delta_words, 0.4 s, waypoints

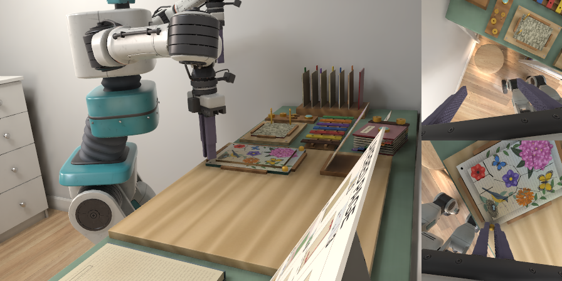R -28 350 1014, 0 100 0, 47 0 -88, 13. L 19 149 1540, 0 100 0, 9 0 -100, 128. Base. Camera 1203, -2 30 96, 100 7 0

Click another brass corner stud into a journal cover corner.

R down 5 tipaway 0 close 13 L right 0 B500500500
